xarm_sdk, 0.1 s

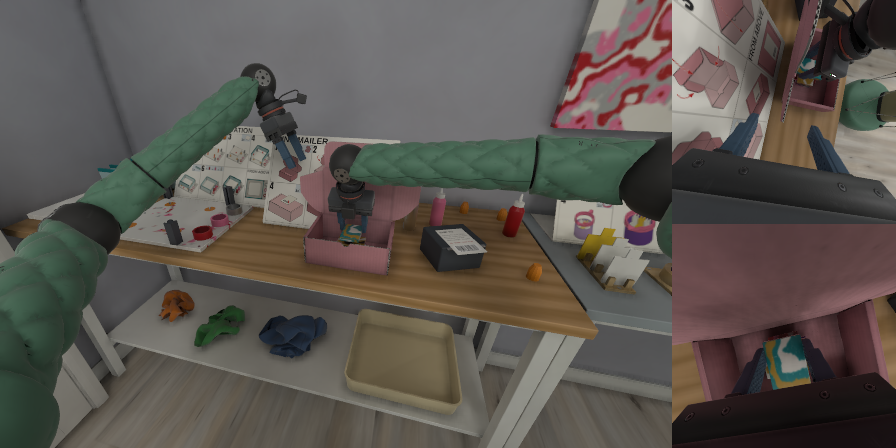R 825 146 72, 35 -1 -94, -1 -100 1, 50. L 869 319 235, 0 -42 -91, -100 0 0, 69. Base. Camera 154 27 447, 85 21 -47, 24 -97 0
right.set_servo_cartesian([825.5, 145.6, 72.2, 179.6, -20.2, -0.6])
right.set_gripper_position(386)
left.set_servo_cartesian([869.4, 319.4, 235.5, -179.9, -25.0, -90.3])
left.set_gripper_position(533)
base.move(0.0, 0.0, 0.0)

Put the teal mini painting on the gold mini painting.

right.set_servo_cartesian([828.1, 147.3, 54.6, 179.8, -20.3, -0.5])
right.set_gripper_position(310)
left.set_servo_cartesian([868.9, 319.0, 236.1, -179.9, -25.0, -90.3])
base.move(0.0, 0.1, 0.0)
